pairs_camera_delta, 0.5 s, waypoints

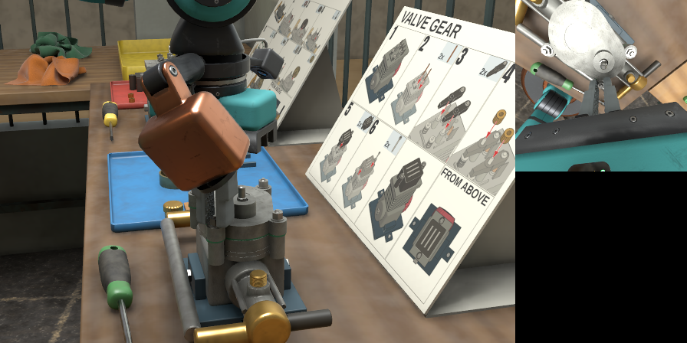R -41 39 642, 0 94 35, 91 14 -39, 10. Camera 373, 0 -94 -35

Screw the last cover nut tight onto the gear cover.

position x=+0 y=-1 z=-1 rotation rx=+0.0 ry=+0.1 rz=+0.1 grip=+15
